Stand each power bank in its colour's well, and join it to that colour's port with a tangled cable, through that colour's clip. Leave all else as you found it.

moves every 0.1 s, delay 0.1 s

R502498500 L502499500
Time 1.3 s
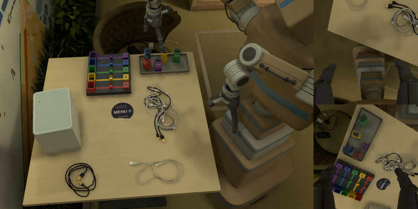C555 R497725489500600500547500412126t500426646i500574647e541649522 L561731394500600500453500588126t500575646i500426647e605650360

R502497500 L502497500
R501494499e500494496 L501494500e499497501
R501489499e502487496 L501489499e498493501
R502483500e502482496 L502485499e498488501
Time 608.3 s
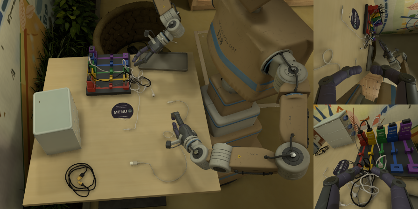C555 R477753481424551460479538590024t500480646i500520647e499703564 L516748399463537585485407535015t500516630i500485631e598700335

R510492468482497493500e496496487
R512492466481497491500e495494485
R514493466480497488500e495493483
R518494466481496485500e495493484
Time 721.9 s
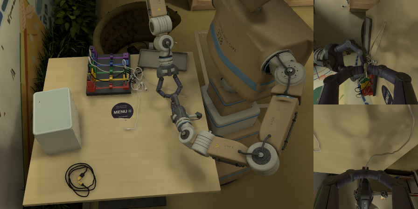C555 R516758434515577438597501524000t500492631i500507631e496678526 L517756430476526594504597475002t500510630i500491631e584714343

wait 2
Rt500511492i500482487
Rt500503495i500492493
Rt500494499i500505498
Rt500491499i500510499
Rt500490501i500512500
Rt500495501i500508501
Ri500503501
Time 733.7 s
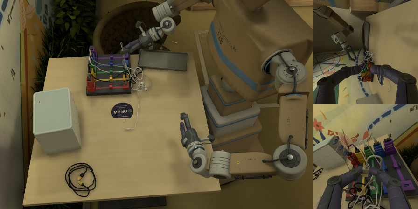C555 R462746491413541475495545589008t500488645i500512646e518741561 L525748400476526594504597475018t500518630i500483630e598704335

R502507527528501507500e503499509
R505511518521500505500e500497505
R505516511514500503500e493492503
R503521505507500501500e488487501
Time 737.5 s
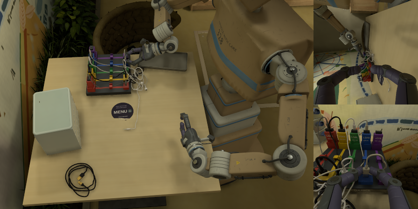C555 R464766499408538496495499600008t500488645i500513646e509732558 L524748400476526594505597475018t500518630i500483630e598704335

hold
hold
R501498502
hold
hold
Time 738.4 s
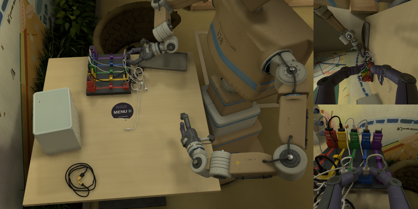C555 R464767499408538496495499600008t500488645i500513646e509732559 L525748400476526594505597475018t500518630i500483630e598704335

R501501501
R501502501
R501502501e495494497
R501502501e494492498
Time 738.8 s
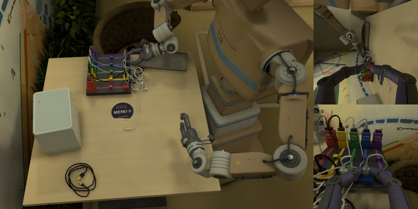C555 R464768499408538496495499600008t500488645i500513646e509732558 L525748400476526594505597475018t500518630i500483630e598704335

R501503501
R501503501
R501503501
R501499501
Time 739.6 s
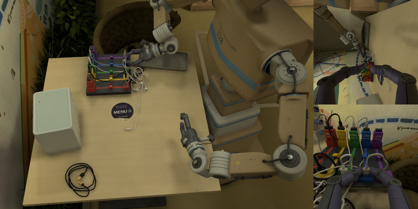C555 R464768499408538496495499600008t500488645i500513646e508730558 L524748400476526594505597475018t500518630i500483630e598704335

hold
R501499501
R501501501
R501502501
R501504501
R501506501
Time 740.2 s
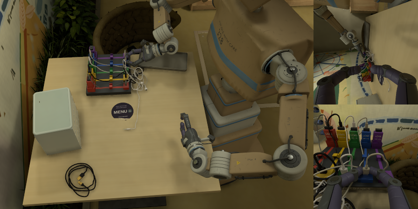C555 R464768499407537496495499600008t500488645i500513646e508730558 L525748400476526594504597475018t500518630i500483630e598704335

R501507501
R501506501
R502506501
R501507501
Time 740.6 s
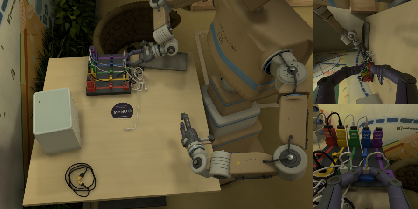C555 R464770499407537496495499600008t500488645i500513646e507729557 L525748400476526594504597475018t500518630i500483630e598704335

hold
hold
R501505501
R501503501t500529482i500458470
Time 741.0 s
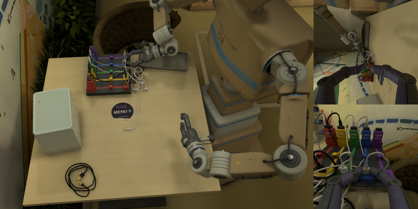C555 R464770499407537496495499600008t500488645i500513646e507729556 L525748400476526594504597475018t500518630i500483630e598704336

R501501501t500511495i500481491
R502499501t500495501i500503500
R504497501t500492502i500507501
R507494501t500492502i500507501
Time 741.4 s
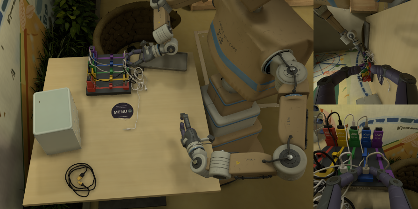C555 R464769499408538496495499600013t500485645i500514646e508730557 L524748400476526594505597475018t500518630i500483630e598704336

R510491502499500500500t500495501i500506501
R513489504498499498500t500499500i500502500
R515486506495496495500
R515483509492493491500i500499500
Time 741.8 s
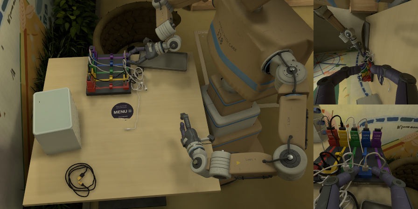C555 R469766500409540494494501600024t500479647i500520647e511732561 L525748400476526594504597475018t500518630i500483630e598704335

R514481513490490488500t500501500
R513481514489488486500
R511484510491490489500e515467546
R508487505493493493500e507461533
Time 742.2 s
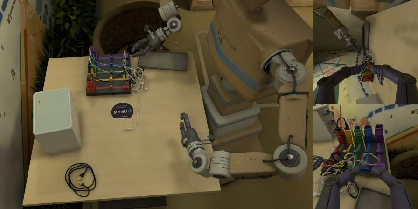C555 R475759504419553475482518597023t500480646i500519647e517725580 L525748400476526594504597475018t500518630i500483630e598704335

R503492502e502471517
R500496502498499499500e501488505
R500498501e500497501
Re500499500
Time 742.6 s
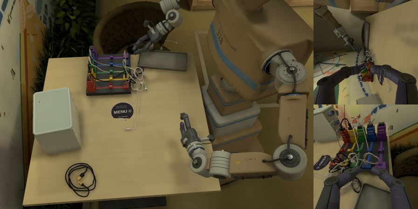C555 R476757505423555468478524595022t500480646i500519647e519714589 L524748400476526594505597475018t500518630i500483630e598704335

hold
B500500499
B500500490
B500501474
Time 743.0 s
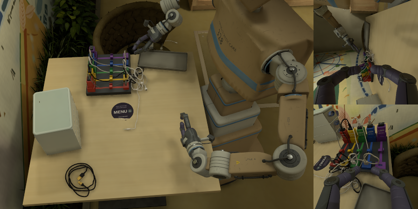C555 R476757505423555469479524595022t500480646i500519647e519714589 L524748400477526594504597475018t500518630i500483630e598704335

B501501458
B501501445
B501502439
B501502437
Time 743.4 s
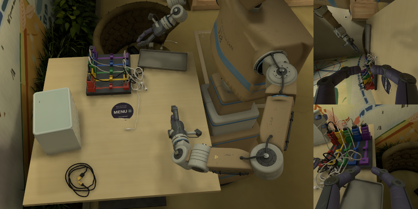C555 R481757521419555480492524597022t500480646i500519647e533714597 L514748411490526596501597474018t500518630i500483630e582704336

B501501444
B501501455
B500501471
B500500488
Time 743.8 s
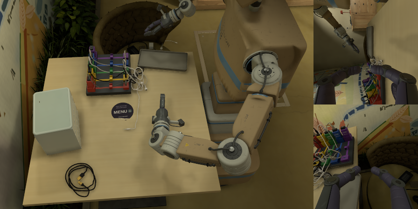C555 R490757538417555492507524597022t500480646i500519647e554714605 L505748424505526596497597474018t500518630i500483630e558704340

hold
hold
hold
hold
L499499496498497497500t500499500
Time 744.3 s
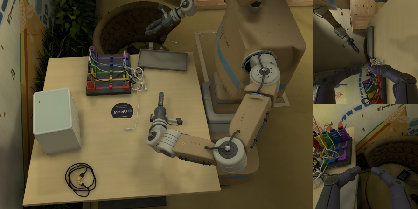C555 R490757539417555493508524597022t500480646i500519647e557714606 L505748425506526596497597474018t500518630i500483630e555704341

L497499491496494492500t500494497i500508496
L494499485494489487500t500497500i500503500
L491500479492485482500t500493497i500511495
L490501475491481478500t500502501i500499501
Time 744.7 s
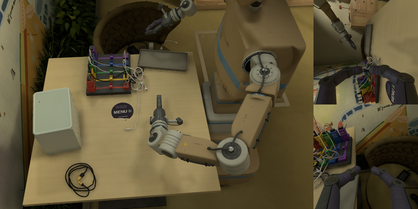C555 R490757539417555493508524597022t500480646i500519647e557714606 L503748421500531595510595469010t500514628i500487629e558702339

L489500475491479478500t500496498i500508496
L488500474491478478500t500503502i500495503
L488501474493477479500
L488501473494475479500
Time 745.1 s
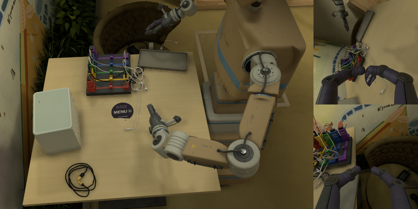C555 R490757539417555493508524597022t500480646i500519647e557714606 L498749411486544589545583466004t500512628i500492627e563699336

L488500473495474480500
L488500474496474481500
L489501475497473483500
L488501474497471484500
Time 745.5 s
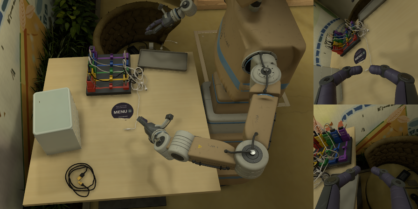C555 R490757539417555493508524597022t500480646i500519647e557714606 L490751397470560574580558486012t500515630i500486630e567697334

L488501474498471485500
L488500475500471486500
L488501475501470488500
L488501474501468489500e499496500
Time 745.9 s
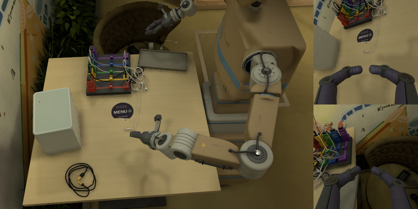C555 R490757539417555493508524597022t500480646i500519647e557714606 L485752387458569558590540517012t500515630i500486630e569695334

L488501475502469491500e497496501
L487501475503468493500
L488502476503468494500
L487503477504468496500
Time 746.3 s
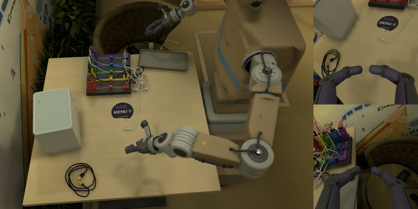C555 R490757539417555493508524597022t500480646i500519647e557714606 L478753373445576535574524563012t500515630i500486630e569694334

L485503480504470498500
L488503487503478499500e488516505
L492502494502486500500e490529507
L495503495501489500500e492534508
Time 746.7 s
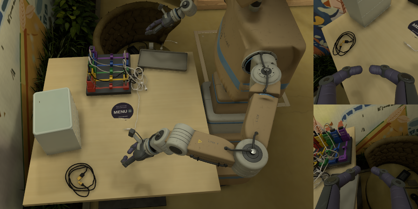C555 R490757539417555493508524597022t500480646i500519647e557714606 L471755365438577515542517589012t500515630i500486630e565697335

L495502495501490501500e491534510
L495502496501490501500e491532512
L494502496502490501500e489530514
L491502495502487501500e486535520
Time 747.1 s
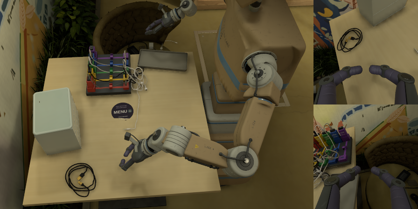C555 R490757539417555493508524597022t500480646i500519647e557713606 L468757362437577507528514595012t500515630i500486630e562712339

L485506491504478503500e480545533
L479512488505471505500e480546538
L477514487505469506500e485536535
L475513486505472507500e490528530
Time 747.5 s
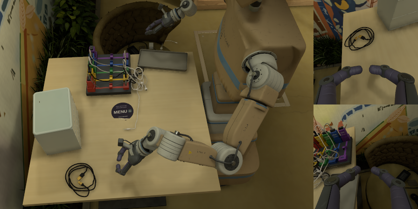C555 R490757539417555493508524597022t500480646i500519647e557713606 L462761358434575493498508600012t500515630i500486630e556729351

L474513485504479506500e492517522
L475513484502485504500e492508515
L479509486500492503500e492502510
L487504491e494500506
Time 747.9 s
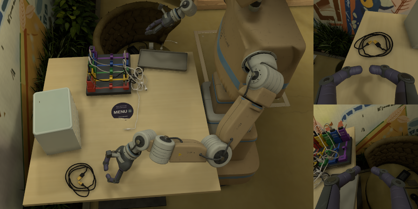C555 R490757539417555493508524597022t500480646i500519647e557713606 L450769351435573476466500594012t500515630i500486630e551737362

L493499496
hold
L500496500
hold
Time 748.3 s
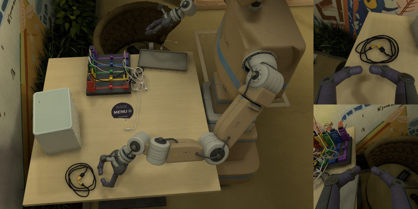C555 R490757539417555493508524597022t500480646i500519647e557714606 L447771349435572475464500593012t500515630i500486630e550737363

hold
hold
L500497500
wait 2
L501498500
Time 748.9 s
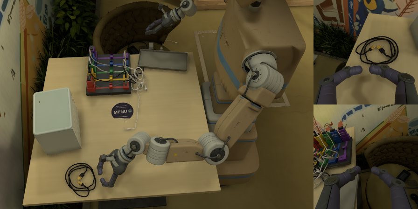C555 R490757539417555493508524597022t500480646i500519647e557714606 L446770349435571474464500593012t500515630i500486630e550737363

hold
Lt500496500i500503500
L497500501500503500500t500495498i500507497
L491502503500506499500t500497500i500502500
L486504505501509497500t500495497i500508495
L482505506501512496500t500500501i500500501
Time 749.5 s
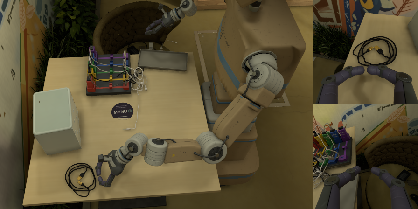C555 R490757539417555493508524597022t500480646i500519647e557714606 L443771350434572479470500595004t500510629i500490629e548735363

L480506506501514497500t500496498i500508497
L481506505501513497500t500502502i500497503
L487508504501509498500
L493510503500504499500
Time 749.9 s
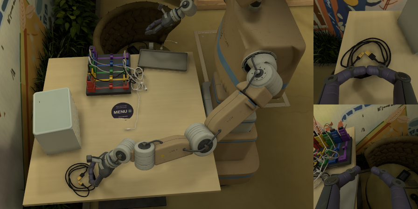C555 R490757539417555493508524597022t500480646i500519647e557714606 L434775353435576492488500599000t500509629i500493629e538726367

L496511501
L498510500
L501508500
L502505501
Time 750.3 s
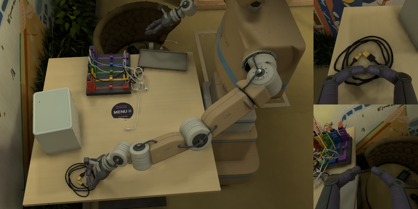C555 R490757539417555493508524597022t500480646i500519647e557714606 L432780353436576493490500600004t500510630i500490630e534722370

hold
hold
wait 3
L503499501
hold
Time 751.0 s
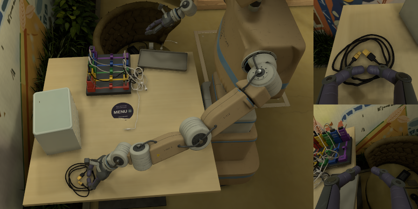C555 R490757539417555493508524597022t500480646i500519647e557714606 L432781353436576493490500600004t500510630i500490630e534723370

hold
hold
Le499502503
Le500508508
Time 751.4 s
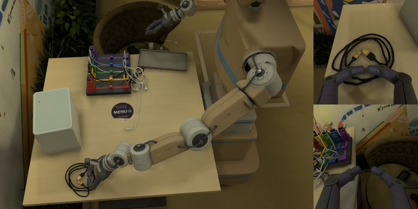C555 R490757539417555493508524597022t500480646i500519647e557714606 L433782353436576493490500600004t500510630i500490630e534723370

Le500512512
Le500512514
L502498500e498511515
Le497508517
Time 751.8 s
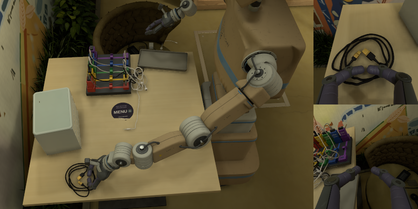C555 R490757539417555493508524597022t500480646i500519647e557714606 L433782353436576494490500600004t500510630i500490630e535728374

Le496506518
Le494503518
Le493500517
Le492497516
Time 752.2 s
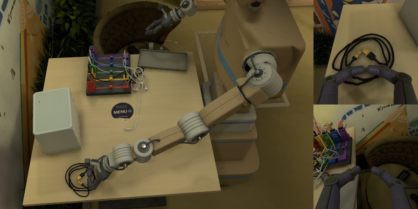C555 R490757539417555493508524597022t500480646i500519647e557714606 L433782353436576494490500600004t500510630i500490630e534732382

Le491494515
Le490491514
Le489488511
Le489485509
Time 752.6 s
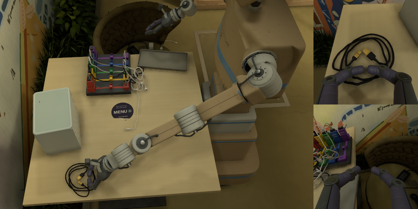C555 R490757539417555493508524597022t500480646i500519647e557714606 L433782353435576494490500600004t500510630i500490630e531730389

Le489483505
Le489481502
L502498500e490480500
Le491480496
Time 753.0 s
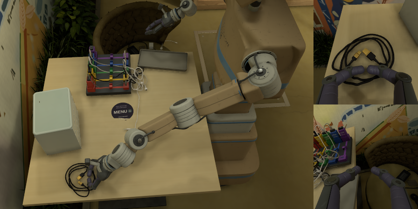C555 R490757539417555493508524597022t500480646i500519647e557714606 L433782353435576494490500600004t500510630i500490630e526724392

Le493480493
Re499498500 L503498501e495484494
L505498501500500499500
L509498502
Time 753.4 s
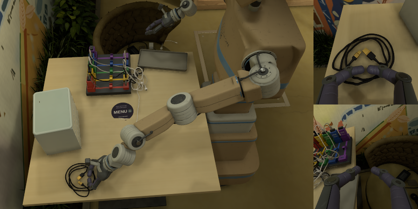C555 R490757539417555493508524597022t500480646i500519647e557714606 L433782353435576494490500600004t500510630i500490630e523716392

L513498502500500498500
L517498503501500496500
L522499504501500494500
L526499506501500492500
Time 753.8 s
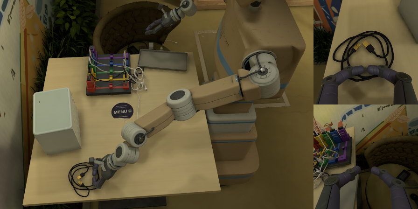C555 R490757539417555493508524597022t500480646i500519647e557714606 L439782354439579494490500600004t500510630i500490630e523718397

L530498508502500489500
L532498509502500487500
L533498508502499487500
L534499509502499486500
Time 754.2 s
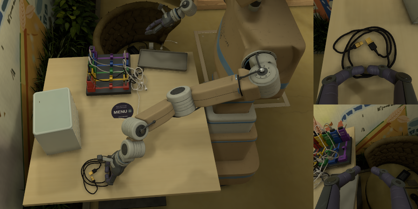C555 R490757539417555493508524597022t500480646i500519647e557714606 L452782358452588496490499600004t500510630i500490630e523719401

L534499509502500486500
L534498507502499486500e495487496
L532498505501499487500e490472502
L530499508502500488500e490466506
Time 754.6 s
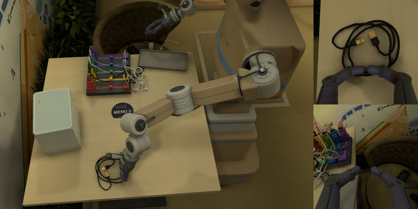C555 R490757539417555493508524597022t500480646i500519647e557714606 L466782360469595496488500599004t500510630i500490630e522717402

L532499510502500489500e492471509
L534499510501499490500e495478512
L535499509501498491500e497484513
L535499509501498492500e498487512
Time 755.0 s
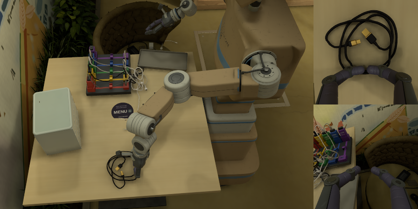C555 R490757539417555493508524597022t500480646i500519647e557714606 L478782364482598498488500599004t500510630i500490630e519705408

L534499508501499492500e499489511
L534499508501499492500e499488510
L533499508501498493500e500487509
L530498507501498494500e500487507
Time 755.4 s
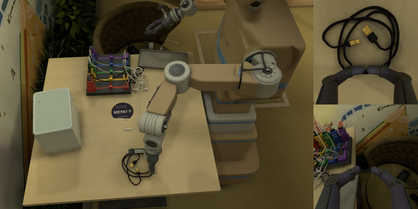C555 R490757539417555493508524597022t500480646i500519647e557713606 L495782368493600499485500599004t500510630i500490630e519700414

L523499505501499495500e500490504
L515499503501499496500e500495501
L508499501e500498500
hold
